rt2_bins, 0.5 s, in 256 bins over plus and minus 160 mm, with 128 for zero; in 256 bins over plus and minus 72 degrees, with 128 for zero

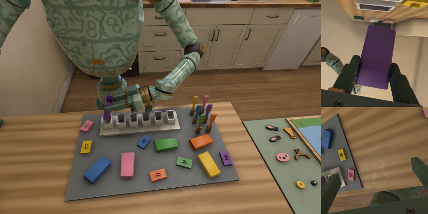R 427 -278 246, 30 37 -88, 0 -92 -39, 110. L 374 88 143, 19 -96 -20, 97 16 16, 45. Base. Camera 850 251 626, -69 4 -72, 1 100 4

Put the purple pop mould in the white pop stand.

0 128 128 128 128 128 128 0 128 128 121 127 128 129 162 128 128 128
